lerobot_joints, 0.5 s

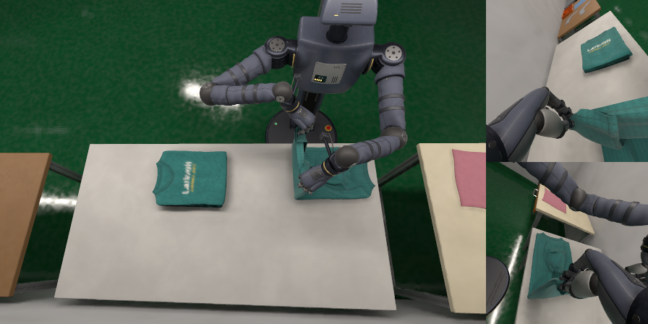R joints 83 52 -60 136 95 -75 18, 352 -84 1078, 0 0 -100, 38 93 0, 0, tips 13 38 126, 21 50 126, 4 52 126, -13 48 122, -27 49 109. L joints 77 8 -52 77 67 -84 -1, 594 -59 1078, 0 0 -100, -52 85 0, 0, tips 15 -39 124, 22 -52 126, 6 -52 127, -12 -47 122, -28 -49 109. Torso joints 677. Base. Camera 899 -201 2107, -33 -10 -94, -13 99 -6
{"right_j1.pos": 83.4, "right_j2.pos": 51.9, "right_j3.pos": -60.0, "right_j4.pos": 136.0, "right_j5.pos": 94.6, "right_j6.pos": -74.7, "right_j7.pos": 17.6, "right_grip.pos": 0, "right_thumb_x.pos": 12.7, "right_thumb_y.pos": 37.6, "right_thumb_z.pos": 125.7, "right_index_x.pos": 21.1, "right_index_y.pos": 50.0, "right_index_z.pos": 125.5, "right_middle_x.pos": 4.0, "right_middle_y.pos": 52.4, "right_middle_z.pos": 126.0, "right_ring_x.pos": -13.0, "right_ring_y.pos": 47.8, "right_ring_z.pos": 121.6, "right_little_x.pos": -27.5, "right_little_y.pos": 48.6, "right_little_z.pos": 109.3, "left_j1.pos": 77.5, "left_j2.pos": 8.2, "left_j3.pos": -51.5, "left_j4.pos": 77.2, "left_j5.pos": 67.0, "left_j6.pos": -84.3, "left_j7.pos": -0.6, "left_grip.pos": 0, "left_thumb_x.pos": 14.8, "left_thumb_y.pos": -38.6, "left_thumb_z.pos": 124.4, "left_index_x.pos": 21.6, "left_index_y.pos": -51.6, "left_index_z.pos": 125.9, "left_middle_x.pos": 6.3, "left_middle_y.pos": -52.4, "left_middle_z.pos": 126.5, "left_ring_x.pos": -12.5, "left_ring_y.pos": -46.7, "left_ring_z.pos": 121.8, "left_little_x.pos": -27.5, "left_little_y.pos": -48.7, "left_little_z.pos": 109.4, "t1.pos": 676.6, "forward.pos": 0.0, "left.pos": 0.0, "turn_left.pos": 0.0}

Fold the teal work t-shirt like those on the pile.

{"right_j1.pos": 85.0, "right_j2.pos": 42.0, "right_j3.pos": -63.3, "right_j4.pos": 135.1, "right_j5.pos": 88.6, "right_j6.pos": -75.4, "right_j7.pos": 25.8, "right_grip.pos": 0, "right_thumb_x.pos": 17.8, "right_thumb_y.pos": 70.1, "right_thumb_z.pos": 111.9, "right_index_x.pos": 19.5, "right_index_y.pos": 34.5, "right_index_z.pos": 118.5, "right_middle_x.pos": 4.1, "right_middle_y.pos": 43.2, "right_middle_z.pos": 121.8, "right_ring_x.pos": -12.7, "right_ring_y.pos": 47.7, "right_ring_z.pos": 122.0, "right_little_x.pos": -27.4, "right_little_y.pos": 48.6, "right_little_z.pos": 109.3, "left_j1.pos": 74.8, "left_j2.pos": 15.1, "left_j3.pos": -49.2, "left_j4.pos": 83.8, "left_j5.pos": 69.1, "left_j6.pos": -86.1, "left_j7.pos": -1.8, "left_grip.pos": 0, "left_thumb_x.pos": 20.5, "left_thumb_y.pos": -76.9, "left_thumb_z.pos": 102.9, "left_index_x.pos": 18.5, "left_index_y.pos": -29.1, "left_index_z.pos": 115.3, "left_middle_x.pos": 5.0, "left_middle_y.pos": -38.3, "left_middle_z.pos": 119.6, "left_ring_x.pos": -12.5, "left_ring_y.pos": -47.4, "left_ring_z.pos": 121.8, "left_little_x.pos": -27.5, "left_little_y.pos": -48.7, "left_little_z.pos": 109.4, "t1.pos": 676.6, "forward.pos": 0.0, "left.pos": 0.0, "turn_left.pos": 0.0}
